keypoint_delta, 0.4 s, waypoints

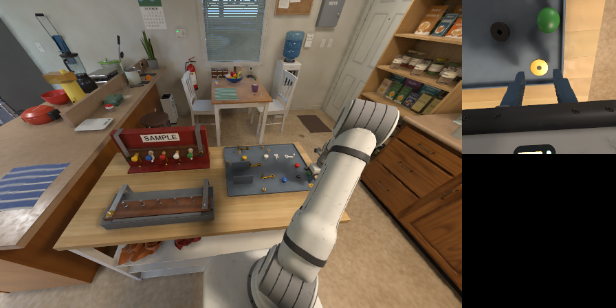R 455 678 521, 0 100 0, 99 0 10, 41. Base. Camera 731, 0 68 73, 100 0 0

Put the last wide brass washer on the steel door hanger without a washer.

R501535499499501501499501501 B501500500
